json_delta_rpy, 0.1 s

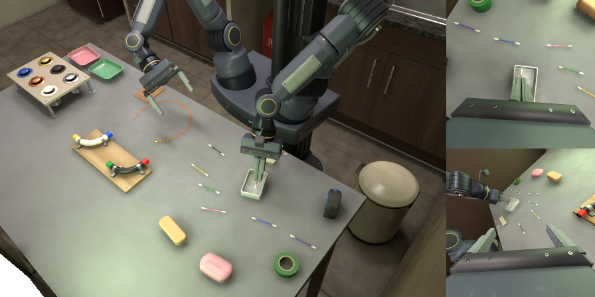R 431 -26 165, 7 86 -50, 85 -31 -43, 110. L 408 308 54, 38 21 -90, 48 -88 0, 1. Camera 874 746 901, -41 -52 -75, -73 68 -7

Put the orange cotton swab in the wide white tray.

{"left": {"position": {"x": 0.3, "y": -0.2, "z": 0.3}, "rotation": {"roll": 0.0, "pitch": 0.0, "yaw": -0.5}, "grip": 0.00}}
